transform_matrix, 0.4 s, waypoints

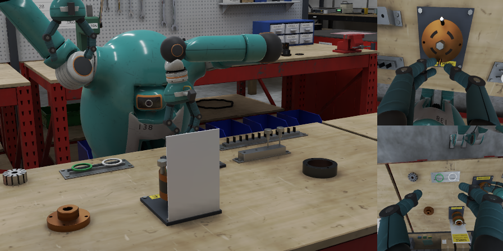R 311 -311 1171, 0 0 -100, 0 100 0, 72, tips 0 -45 146, 12 44 146, -12 44 146. L 400 -30 940, 5 9 -99, 0 -100 -9, 14, tips 0 16 145, 12 -15 146, -12 -15 146. Base. Camera 1627 -632 1320, -86 43 -26, 45 89 -2
right matrix: -1.000 0.000 0.002 0.311 0.000 1.000 0.001 -0.311 -0.002 0.001 -1.000 1.171; gripper: 0.072; thumb: 0.000 -0.045 0.146; index: 0.012 0.044 0.146; middle: -0.012 0.044 0.146
left matrix: 0.999 0.000 0.046 0.400 -0.004 -0.996 0.092 -0.030 0.045 -0.092 -0.995 0.940; gripper: 0.014; thumb: 0.000 0.016 0.145; index: 0.012 -0.015 0.146; middle: -0.012 -0.015 0.146
base: 0.000 0.000 0.000

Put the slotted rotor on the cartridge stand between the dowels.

right matrix: -1.000 0.000 0.002 0.310 0.000 1.000 0.001 -0.311 -0.002 0.001 -1.000 1.171; index: 0.012 0.044 0.147; middle: -0.012 0.044 0.147
left matrix: 0.999 0.001 0.046 0.405 -0.004 -0.996 0.092 -0.024 0.046 -0.092 -0.995 0.965; gripper: 0.032; thumb: 0.000 0.028 0.145; index: 0.012 -0.027 0.146; middle: -0.012 -0.027 0.146
